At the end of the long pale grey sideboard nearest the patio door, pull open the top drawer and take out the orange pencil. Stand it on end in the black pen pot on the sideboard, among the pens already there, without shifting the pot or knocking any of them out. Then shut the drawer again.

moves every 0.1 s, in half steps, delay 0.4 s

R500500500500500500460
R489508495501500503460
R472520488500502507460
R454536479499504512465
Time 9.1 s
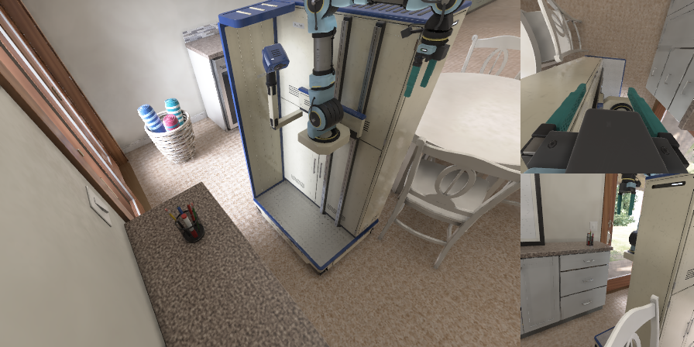C545 R619606444499600501419500441080e550545500

R436550470500506514500
R425560462498506518500
R418564460498506521500
R417566459498506521500
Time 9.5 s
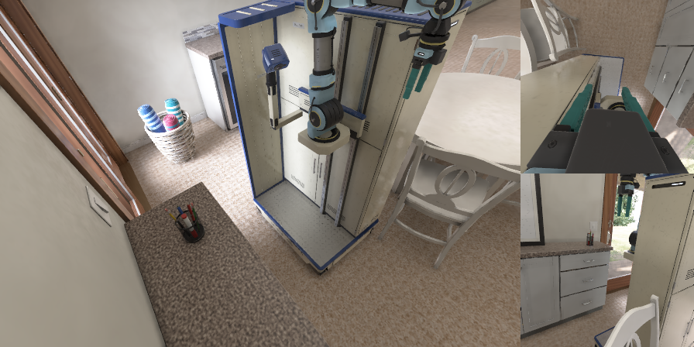C545 R613610442494600501419496442047e550545501

R415566458498508521500
R414566460498508521500
R416566461497506522500
R417566459497506522500
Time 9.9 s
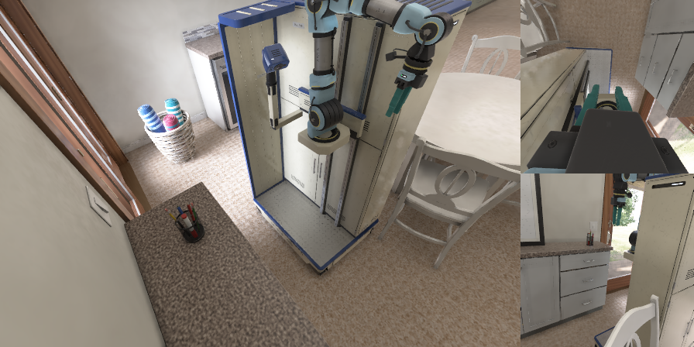C545 R596624433481598501417484446030e551544500

R417566459498506521500
R415566458498508521500
R415566458497508522500
R417566459497506522500
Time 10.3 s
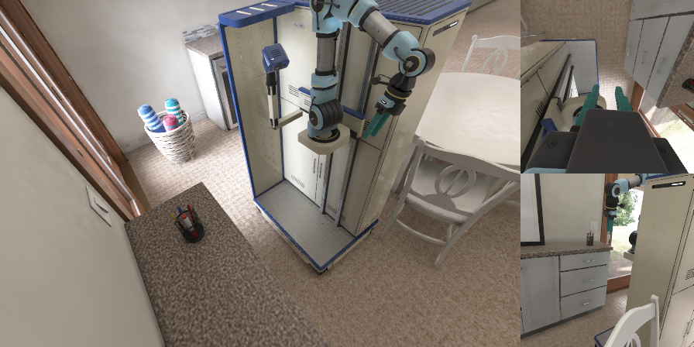C545 R578638425466594502418471450030e555543493

R417566459498506521500
R417566459498506521500
R417566459497506522500
R416566461497506522500
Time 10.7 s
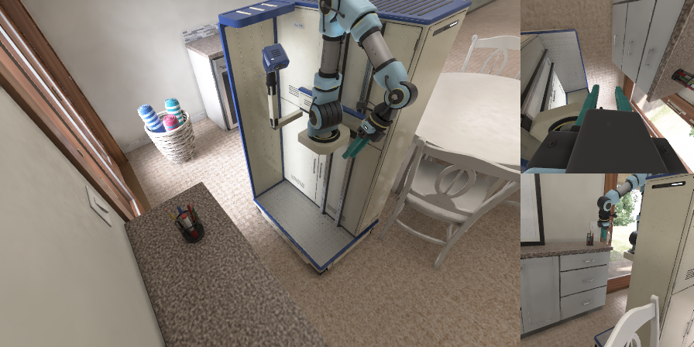C545 R560653417452588504421459455030e560543479

R417566459498508521500
R417566459498508521500
R417566459497506522500
R418566460497506522500
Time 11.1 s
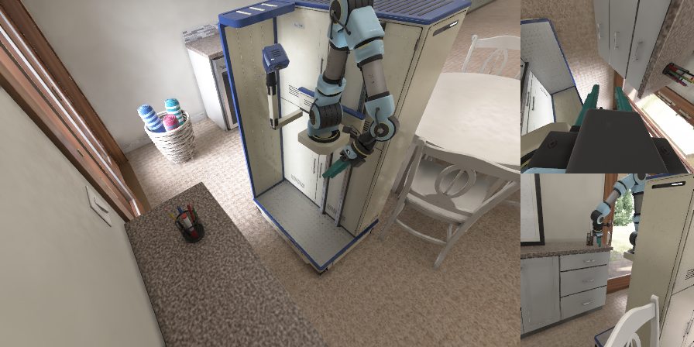C545 R542667409439579506426447458030e564546458

R420566458497506522500
R417564459497506519500
R417564459497506519500
R417564459497506522500
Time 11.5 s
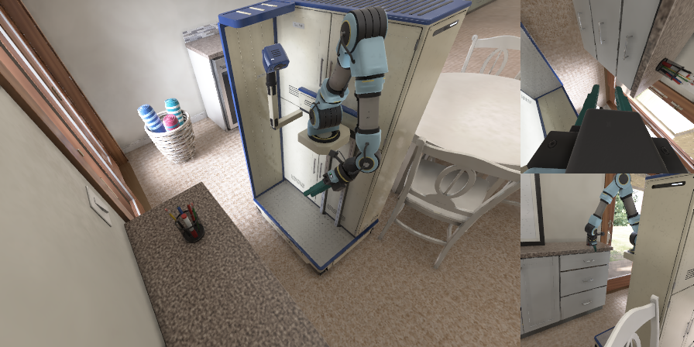C545 R524681400428569510434436462030e567557433

R420566458497506522500
R418566460497506522500
R418566460498506521500
R420564461498506521500
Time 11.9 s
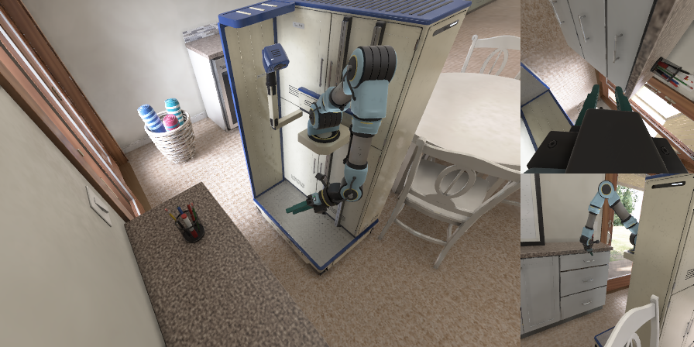C545 R506695392419557514442426466030e568574411

R418564465497506519500
R421564474497504515500
R427560487498502511500e463584466
R440546496
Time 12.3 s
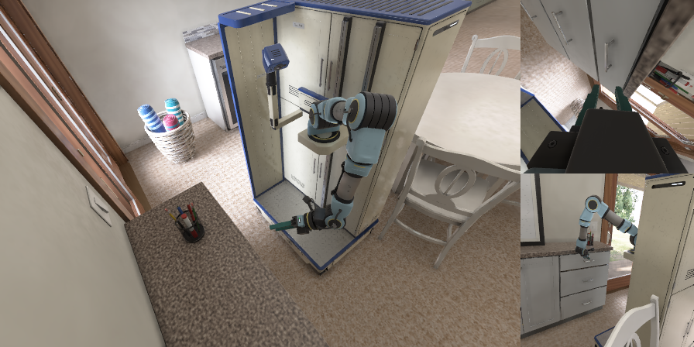C545 R491708385413545517451419468030e567591397

R458532501
R477518502
hold
hold
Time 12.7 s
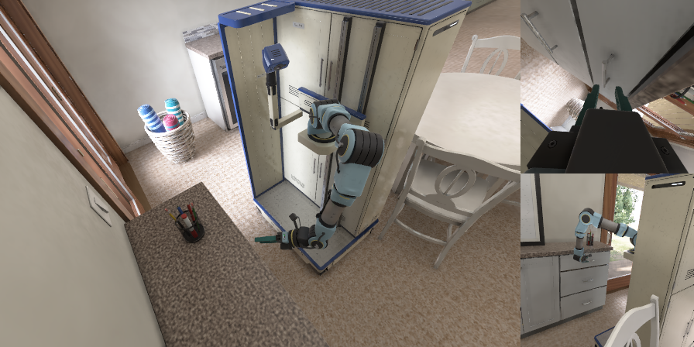C545 R474721381409536520459414470030e561613387

hold
hold
hold
hold
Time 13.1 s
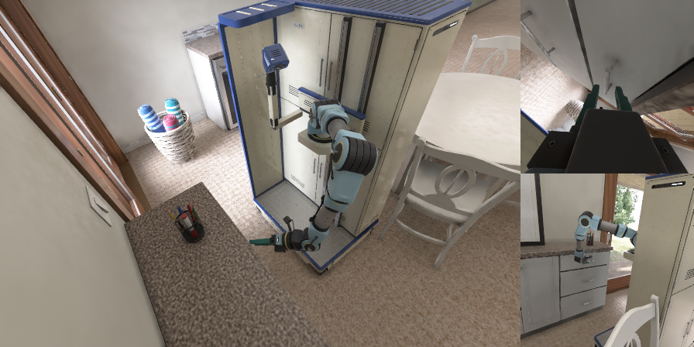C545 R470724381409536519459414471030e557618385

hold
R487502506
R474508509499500502500
R466512511
R465512513
R468510512502500501500
R476508508
hold
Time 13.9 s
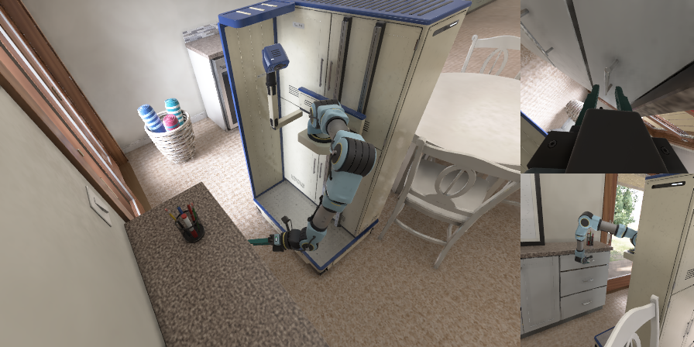C545 R467726382409536519460413471030e555620385

hold
hold
R499498502500500500470
hold
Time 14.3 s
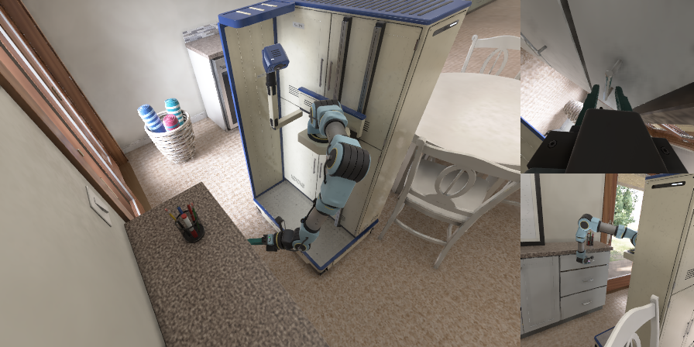C545 R461728384409535520460413470030e553623384

hold
hold
hold
hold
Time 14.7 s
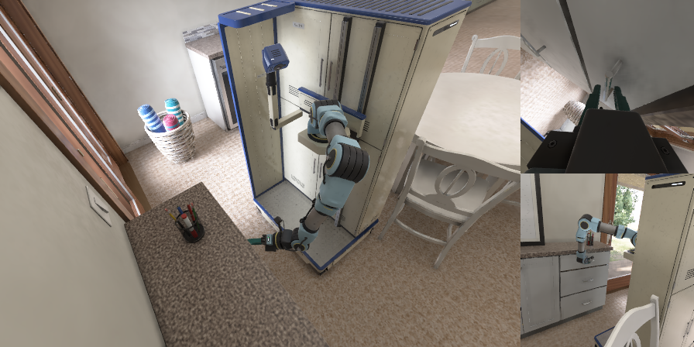C545 R460728384409535520460413470015e553623384

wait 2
R508496506
R524496518
R546496533
R564496548
R576498555
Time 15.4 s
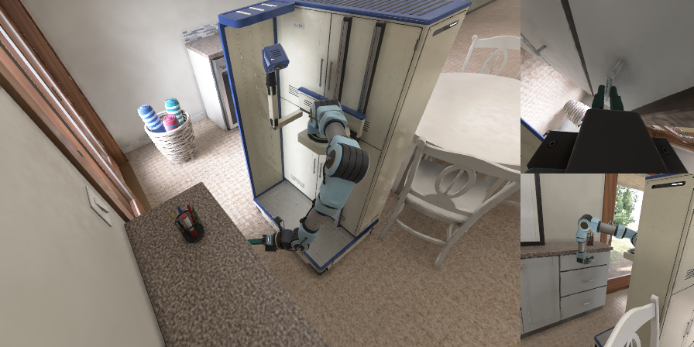C545 R461728384409535520460413470009e553624384

R581498559
R583498560
R583498560
R583498560
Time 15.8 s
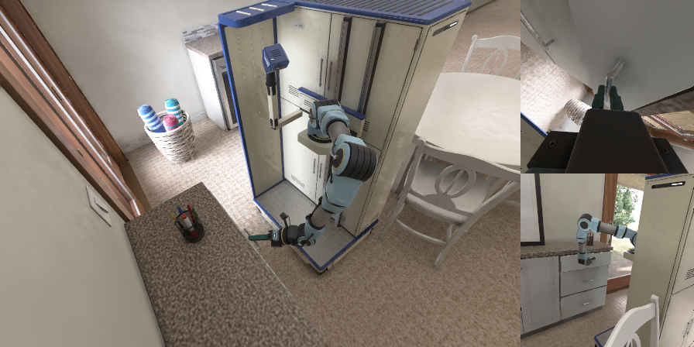C545 R471728392408535519460413470009e563622384

R583500560
R581500559
R576500555
R561500545
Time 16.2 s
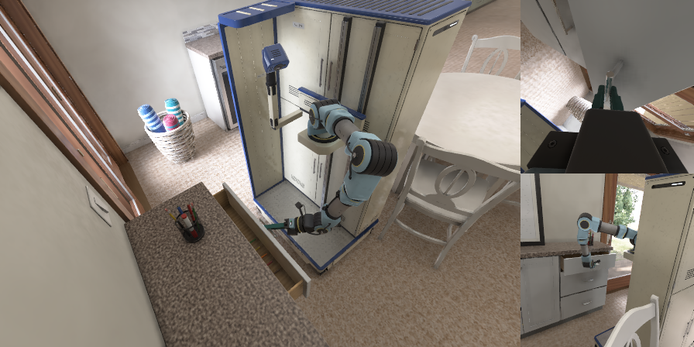C545 R487728404408535519461413470009e576621386

R546500533
R527500521
R513500509
R505500503501502498520
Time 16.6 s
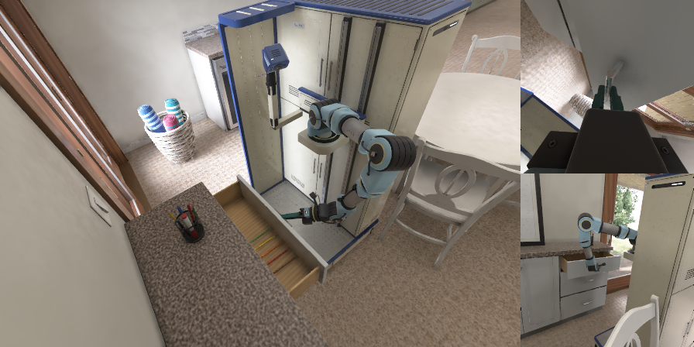C545 R502728414408535519461413470009e586621389

hold
hold
hold
hold
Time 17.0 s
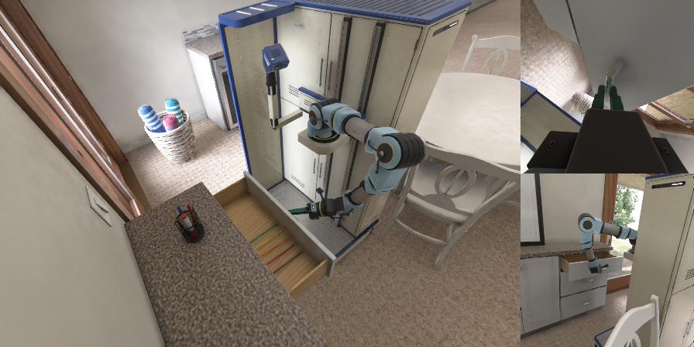C545 R508728419408535519461413470009e590621390

hold
hold
hold
R517492497
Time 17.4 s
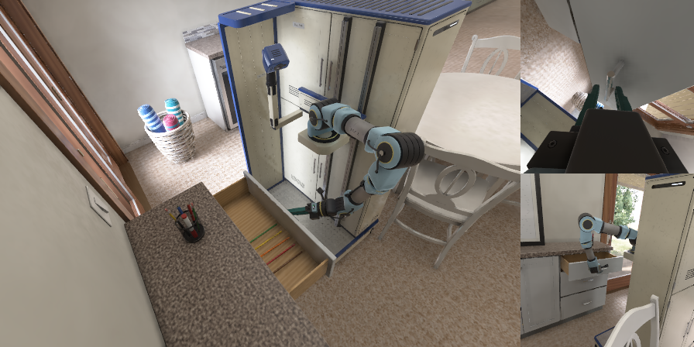C545 R508728419409535520460413470029e590621390

R536480493498502499500
R545462489492506494500
R538444489486512488500
R523436491481518482500
R506434494479522481500
R496434495477524480500
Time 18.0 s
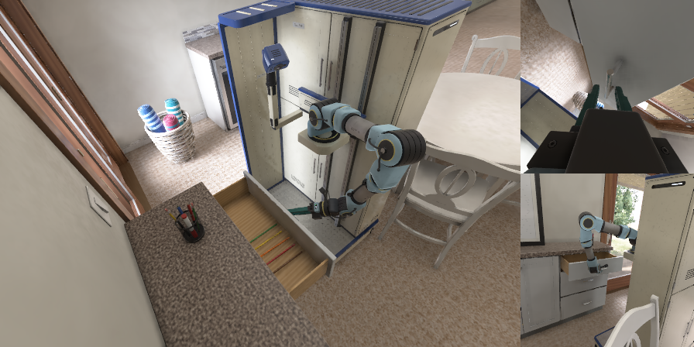C545 R513725418409536520459413471029e591613393

R494438491477522480500
R489444488476522482500
R485452483477522480496
R479458477477522480500
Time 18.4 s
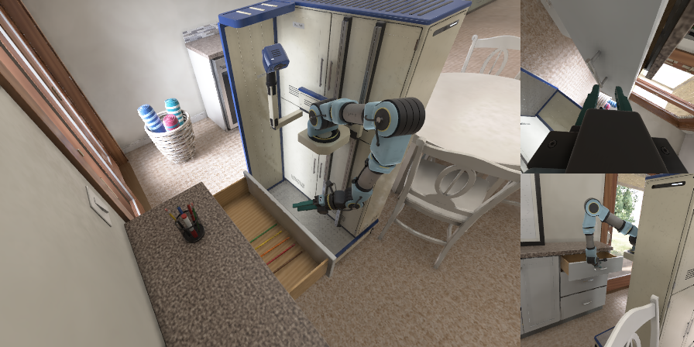C545 R518712416418551526446417491029e581588402

R473464472477522480500
R469474467477522480500
R462480463477522480500
R458486458477522480500
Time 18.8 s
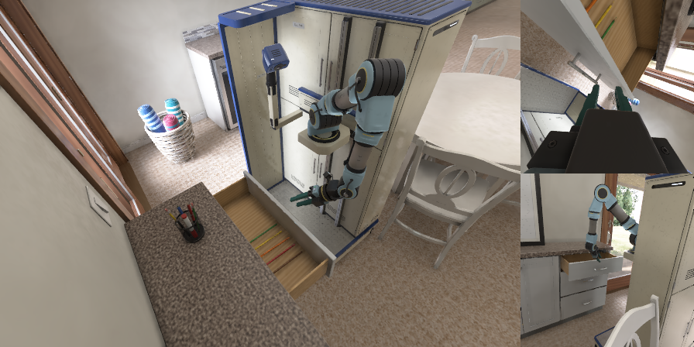C545 R515701413431567528434426515025e567570415

R455492456477522480500
R454494453476522482500
R454494453476522482500e433494521
R453494452476522479500e431498521
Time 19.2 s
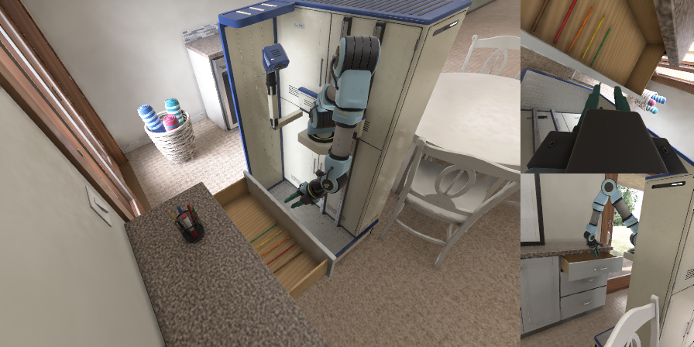C545 R508696406447581525429441538025e554562423

R453494452476522479500e435502519
R453500452477520480500e433506513
R453510452477520480500
R456530451476522479500
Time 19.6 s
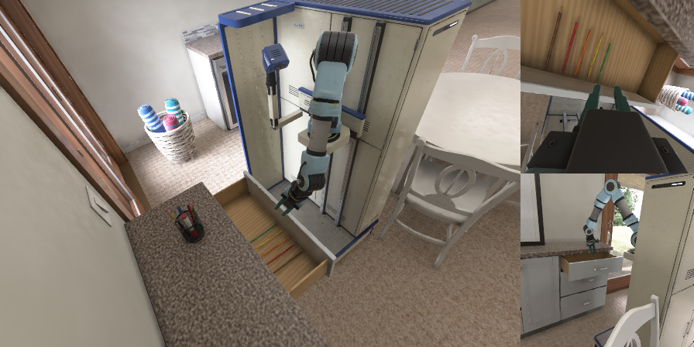C545 R498695396463591518430459559025e540561428

R456552454477522480500
R463578461481516485500
R472594470485512490500
R478598478488508492500
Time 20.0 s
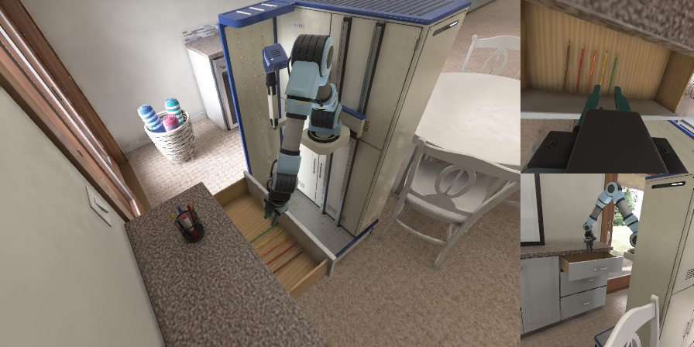C545 R488697385479597507436481574025e525565429

R482592483492506494500
R484586487
R489578491498500499500
R493560493
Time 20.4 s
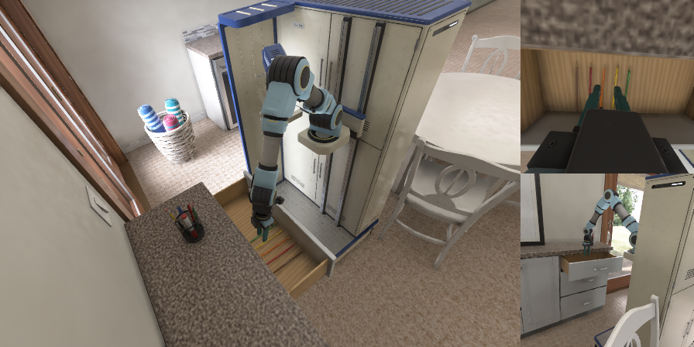C545 R481714377489599496444497583025e511578422

R495540497
R497518498
hold
hold
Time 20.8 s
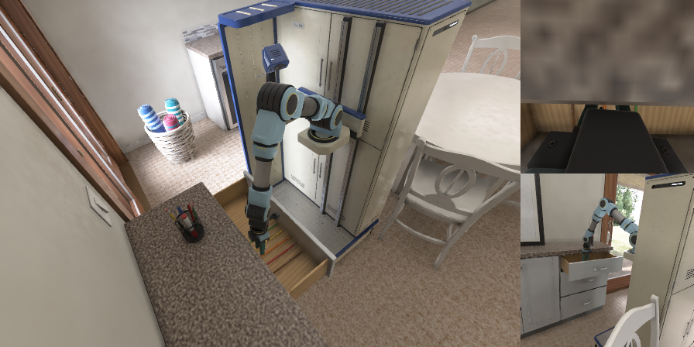C545 R478732374491599494446500584025e504591415

R502498501
hold
R503502502
R505508503
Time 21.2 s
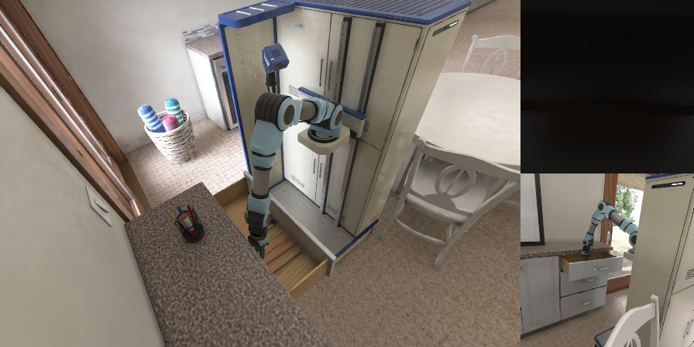C545 R477736374491599494446500584025e504593414

R505510503
R505510503
R505508503500498500500
R504508501
R502510501
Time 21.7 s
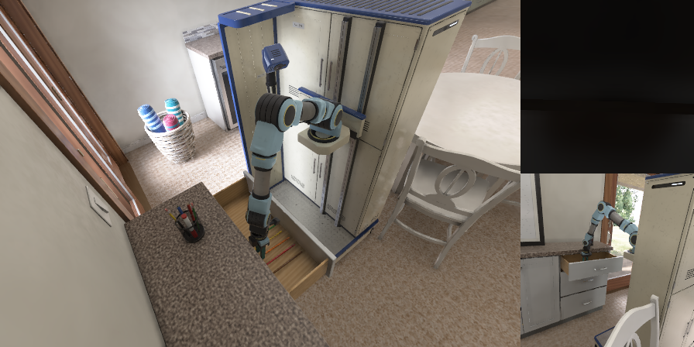C545 R478738374491599494446500584025e504594413

R500510500
R499510502
R500510500
R500508500
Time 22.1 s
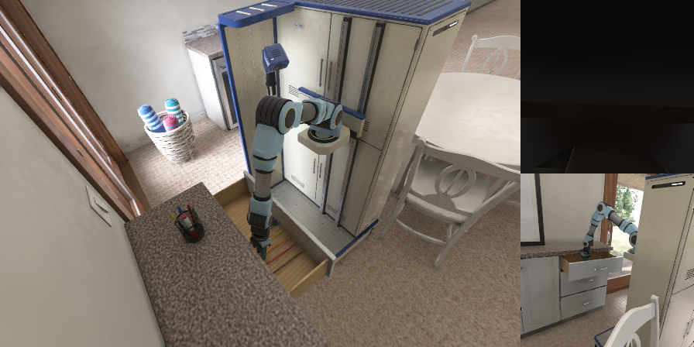C545 R479740374491599494445500583025e504596412

R500498500
hold
hold
hold
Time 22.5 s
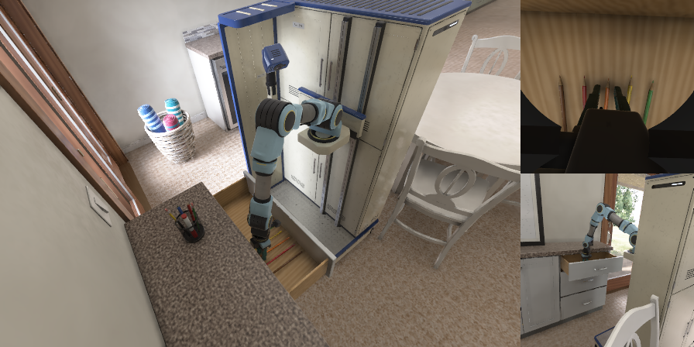C545 R479741374491599494445500583025e504597411

hold
hold
R502498501500500500474
hold
R500498500
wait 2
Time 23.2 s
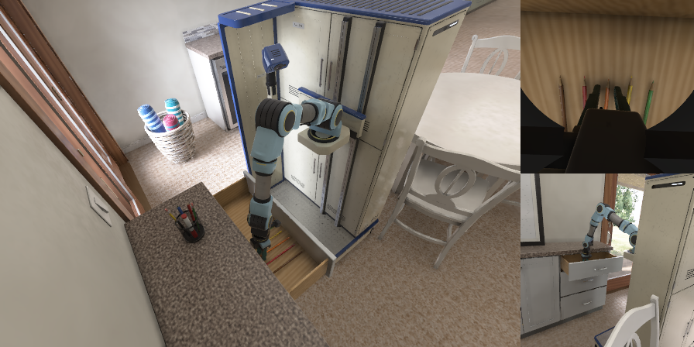C545 R479741374491599494445500583025e504597411

hold
hold
hold
R501478503
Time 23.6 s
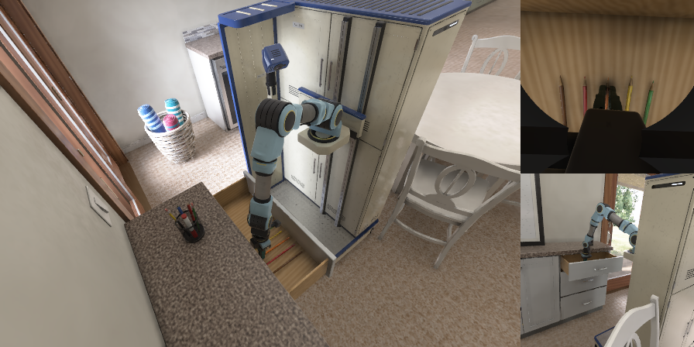C545 R479741374491599494445500583006e504597411

R502456504
R504438505
R505428503
R503412502
R503402502
R503394502
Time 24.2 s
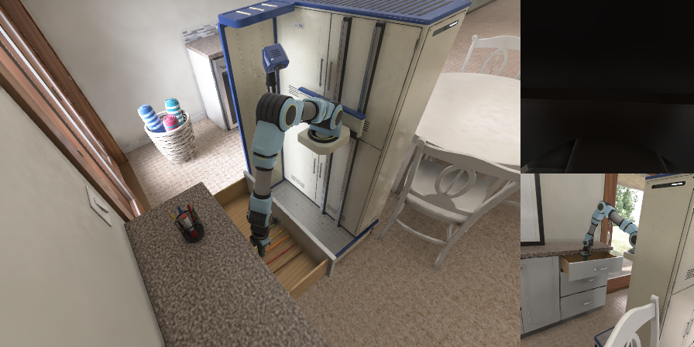C545 R479734375491599494445500583006e505591414

R501388503
R498386503499502504500
R493388503499504509500
R486390503498508518500e562444541
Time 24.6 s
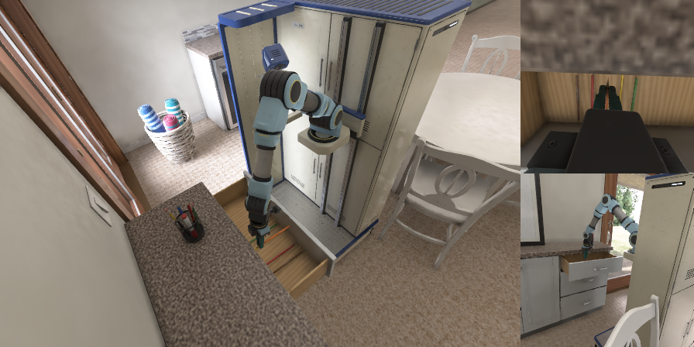C545 R480714375491599494445500583006e510577424

R479392506496510528500e572448536
R476396508497512534500
R473400508496514536500
R472402506494514537500
